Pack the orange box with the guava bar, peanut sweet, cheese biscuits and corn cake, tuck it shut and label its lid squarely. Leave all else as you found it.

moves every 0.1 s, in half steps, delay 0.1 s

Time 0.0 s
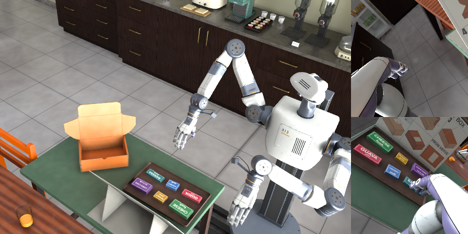C538 R537820609500600500441500419096t515488623i521606624m504606625r487607622l472604602e591718675 L582801485500600500559500581096t515512623i521394624m504394625r487393622l472396602e672783486

hold
R500496500 L500496500
R500488500e500488500 L500488500e500488500
R500476500e498474499 L500476500e500476500
R500464500e496462499 L500464500e500462500
R500454500e500456500 L500454500e500456500
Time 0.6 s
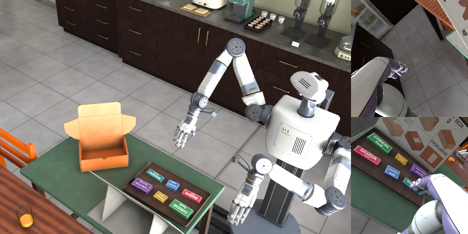C538 R537817609500600500441500419096t515488623i521606624m504606625r487607622l472604602e591716675 L582798485500600500559500581096t515512623i521394624m504394625r487393622l472396602e672781486

R500444500e507454503 L500444500e500448500
R500444500e509454504 L500444500e498450499
R500450500e506456502 L500450500e500452500
R500460500e500458500 L500460500e500458500
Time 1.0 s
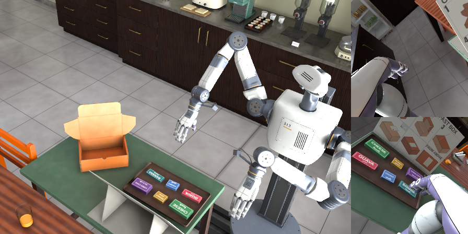C538 R537807609500600500441500419096t515488623i521606624m504606625r487607622l472604602e592707676 L582788485500600500559500581096t515512623i521394624m504394625r487393622l472396602e672771486

R500462500e497460501 L500462500e500460500
R500460500e497458501 L500460500e500460500
R500454500e500454500 L500454500e500456500
R500452500e500454500 L500452500e500454500
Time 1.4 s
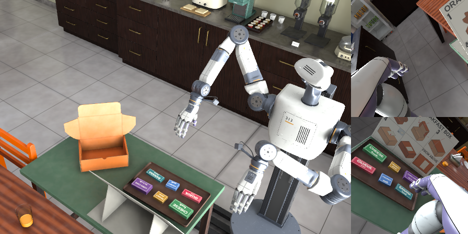C538 R537799609500600500441500419096t515488623i521606624m504606625r487607622l472604602e592699676 L582780485500600500559500581096t515512623i521394624m504394625r487393622l472396602e672763486

R500454500e500454500 L500454500e500454500
R500456500e500456500 L500456500e500454500
R500456500e500456500 L500456500e500456500
R500458500e498456499 L500458500e500456500
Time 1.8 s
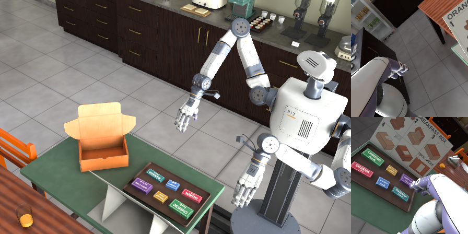C538 R537789609500600500441500419096t515488623i521606624m504606625r487607622l472604602e592690676 L582771485500600500559500581096t515512623i521394624m504394625r487393622l472396602e671754486

R500456500e498454499 L500456500e500456500
R500456500e498454499 L500456500e500454500
R500454500e500454500 L500454500e500454500
R500458500e498454499 L500458500e500456500
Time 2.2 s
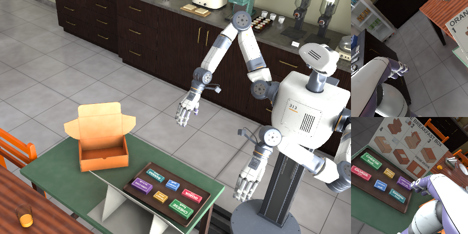C538 R537780609500600500441500419096t515488623i521606624m504606625r487607622l472604602e592681676 L582762485500600500559500581096t515512623i521394624m504394625r487393622l472396602e672745486

R500466500e493456495 L500466500e503460499
R500478500e491468496 L500478500e503472499
Re494484498
hold
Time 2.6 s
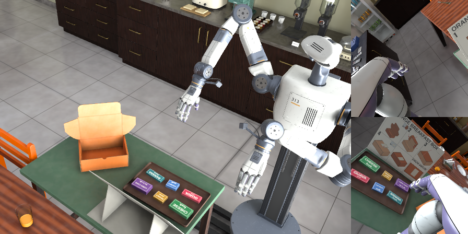C538 R537773609500600500441500419096t515488623i521606624m504606625r487607622l472604602e591672675 L582755485500600500559500581096t515512623i521394624m504394625r487393622l472396602e672737486

hold
hold
hold
hold
B500498500
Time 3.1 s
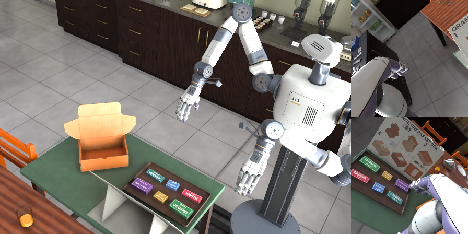C538 R537773609500600500441500419096t515488623i521606624m504606625r487607622l472604602e591672675 L582755485500600500559500581096t515512623i521394624m504394625r487393622l472396602e672737486

B500494498
B500488496
B500481495
B500474493
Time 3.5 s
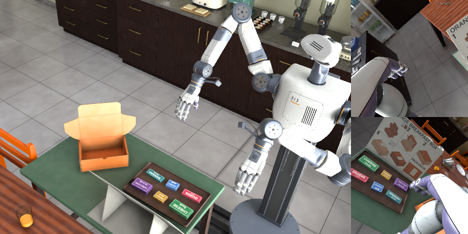C538 R535773610500600500441500419096t515488623i521606624m504606625r487607622l472604602e589672677 L580755486500600500559500581096t515512623i521394624m504394625r487393622l472396602e669737488

B500467491
B501462489
B501457488
B501453487
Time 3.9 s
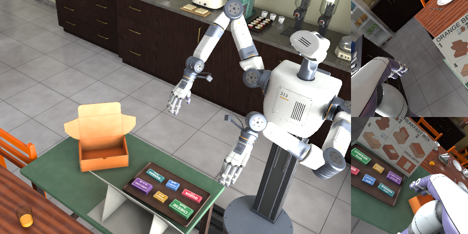C538 R524773622500600500439500421096t515488623i521606624m504606625r487607622l472604602e580672687 L566754497500600500561500579096t515512623i521394624m504394625r487393622l472396602e655737495

B503447486
B503442484
B503438483
B505435482
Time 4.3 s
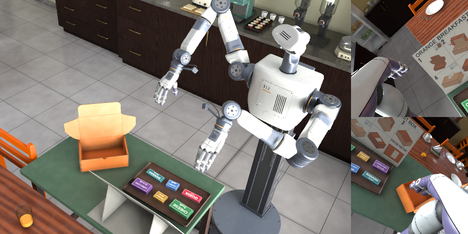C538 R507773641500600500435500424096t515488623i521606624m504606625r487607622l472604602e566672704 L543755514500600500564500577096t515512623i521394624m504394625r487393622l472396602e633737509

B507433482
B507430481
B508429480
B510428480
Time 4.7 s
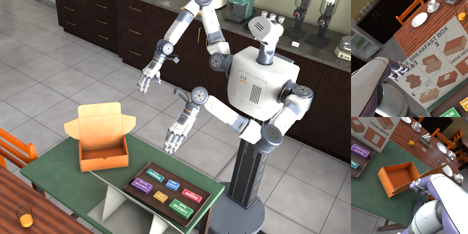C538 R484773666500600500431500427096t515488623i521606624m504606625r487607622l472604602e546672725 L513755537500600500568500573096t515512623i521394624m504394625r487393622l472396602e602737527

B511426480
B511426480
B512427480
B514428480
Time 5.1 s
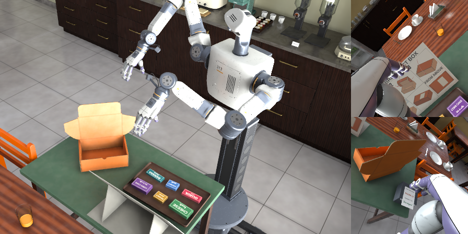C538 R460773693500600500427500431096t515488623i521606624m504606625r487607622l472604602e526672748 L481755563500600500573500569096t515512623i521394624m504394625r487393622l472396602e570737547

B515430480
B515432481
B515436482
B515440483
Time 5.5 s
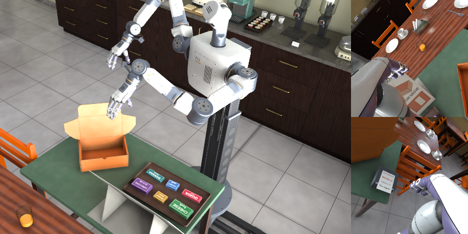C538 R437773719500600500423500436096t515488623i521606624m504606625r487607622l472604602e506672771 L450755588500600500577500564096t515512623i521394624m504394625r487393622l472396602e538737567

B516443483
B515447485
B514452486
B514456488
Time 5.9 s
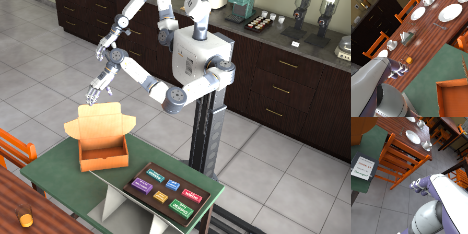C538 R418773741500600500420500440096t515488623i521606624m504606625r487607622l472604602e490672789 L425755609500600500580500560096t515512623i521394624m504394625r487393622l472396602e512737584

B512462489
B510468491
B509474492
B507479494
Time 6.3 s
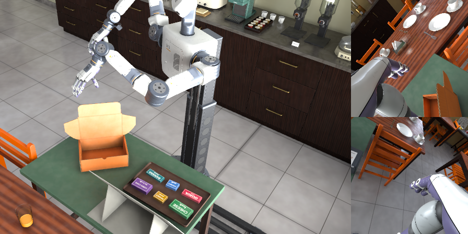C538 R405774756500600500418500442096t515488623i521606624m504606625r487607622l472604602e478672801 L407755624500600500582500558096t515512623i521394624m504394625r487393622l472396602e494737596

B505485495
B503491497
hold
hold
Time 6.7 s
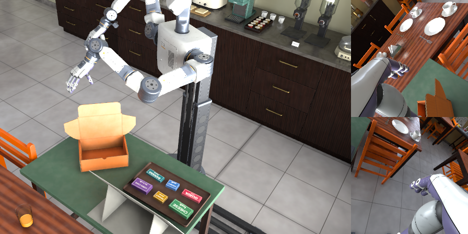C538 R400774762500600500417500444096t515488623i521606624m504606625r487607622l472604602e474672806 L400755630500600500583500557096t515512623i521394624m504394625r487393622l472396602e486737601

hold
hold
hold
L498500502
